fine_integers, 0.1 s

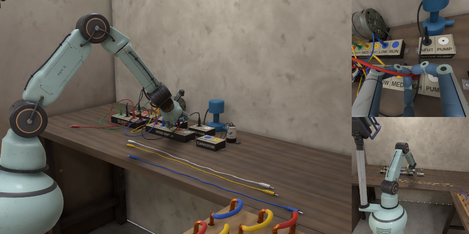R 595 -115 72, 73 26 -63, -24 -77 -59, 4, tips 0 -8 130, 13 4 133, -8 -2 130. Base. Camera -681 -1248 560, 72 64 -26, 67 -74 -1
59471,-11541,7227,-23788,6506,-9601,351,0,-762,13012,1258,385,13282,-830,-173,12976,0,0,0

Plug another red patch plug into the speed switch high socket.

59573,-11410,6828,-23808,6545,-9534,0,0,-115,12587,-312,-209,12234,187,-143,12342,2,2,1
